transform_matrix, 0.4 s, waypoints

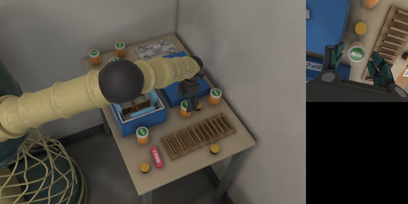R 829 -320 98, 1 -1 -100, -11 -99 0, 75. Base. Camera 278 -939 1161, 31 52 -79, 86 -51 0
matrix: 0.994 -0.113 0.008 0.829 -0.113 -0.994 -0.006 -0.320 0.008 0.005 -1.000 0.098; gripper: 0.075
base: 0.000 0.000 0.000

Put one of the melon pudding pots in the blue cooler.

matrix: 0.994 -0.112 0.010 0.829 -0.112 -0.994 -0.006 -0.319 0.011 0.005 -1.000 0.084
